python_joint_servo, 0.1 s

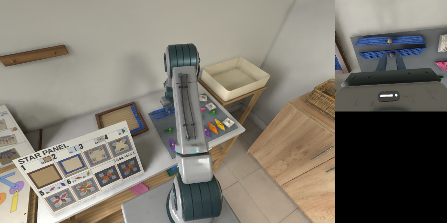R joints 18 51 -2 95 9 26 -28, 606 -182 55, 15 0 -99, 1 -100 0, 24. Torso joints 568. Base. Camera -6 117 797, 60 -28 -75, -43 -90 0
arm.servo_j([0.322, 0.894, -0.027, 1.662, 0.158, 0.452, -0.488])
arm.gripper.move(0.024)
torso.move(0.568)
base.move(0.000, 0.000, 0.000)

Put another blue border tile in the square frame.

arm.servo_j([0.322, 0.899, -0.026, 1.663, 0.158, 0.446, -0.488])
